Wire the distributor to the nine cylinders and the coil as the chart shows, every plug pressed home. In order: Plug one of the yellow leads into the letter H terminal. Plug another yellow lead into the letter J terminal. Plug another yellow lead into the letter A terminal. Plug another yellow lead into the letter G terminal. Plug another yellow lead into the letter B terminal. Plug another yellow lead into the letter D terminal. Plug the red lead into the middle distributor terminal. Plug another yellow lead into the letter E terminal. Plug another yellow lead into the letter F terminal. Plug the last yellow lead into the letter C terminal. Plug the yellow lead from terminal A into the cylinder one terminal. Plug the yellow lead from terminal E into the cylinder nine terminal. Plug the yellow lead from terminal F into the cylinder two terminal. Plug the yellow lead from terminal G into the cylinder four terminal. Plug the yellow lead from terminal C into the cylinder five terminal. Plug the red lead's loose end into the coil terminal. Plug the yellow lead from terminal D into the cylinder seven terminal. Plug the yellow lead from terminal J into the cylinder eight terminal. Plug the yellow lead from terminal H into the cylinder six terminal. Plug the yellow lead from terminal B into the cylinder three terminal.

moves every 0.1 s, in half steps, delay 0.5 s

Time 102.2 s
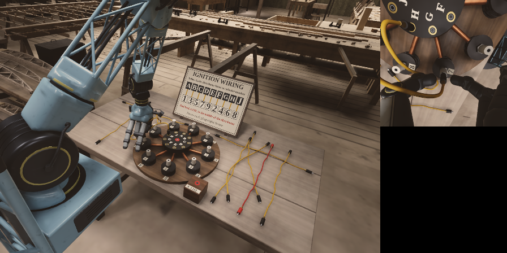C534 R453667472500600500471500404029t500473657i530624657m500524660r470625657e480500415

Rt500503500m500495500
Rt500503500m500495500
Rt500504500m500495500
Rt500499500m500498500
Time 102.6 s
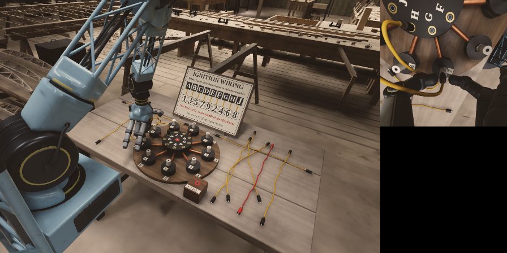C534 R453667472500600500471500404020t500477657i530624657m500520660r470625657e480500415

Rt500506497i500497503m500490495r500498503
Rt500512493i500495505m500480488r500495504
Rt500518489i500493506m500473481r500493506
Rt500517490i500492506r500492506
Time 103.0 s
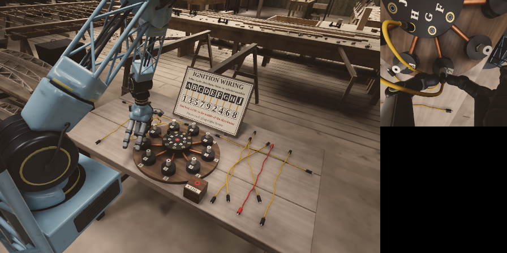C534 R453667472500600500471500404012t500479658i530624657m500515660r470625657e480500415

Ri500492506m500474482r500492506
Ri500492506r500492506
Rt500516491i500492505m500473482r500492505
R500496500i500492505r500492505
